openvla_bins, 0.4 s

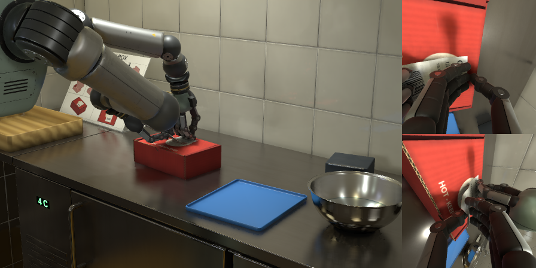R -111 -2 1873, 74 45 50, 41 -89 20, 0, tips 0 -7 145, 23 2 145, 0 6 147, -23 6 147. L -37 -2 1942, 18 90 41, 68 -41 60, 0, tips 0 9 145, 23 -6 146, 0 -5 147, -23 -5 147. Base. Camera 632, 0 -96 -28

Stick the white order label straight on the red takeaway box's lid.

128 128 128 128 128 128 1 128 128 128 128 128 128 128 128 128 128 128 128 128 128 128 128 128 128 0 128 126 126 128 128 127 128 130 127 128 129 127 128 128 128
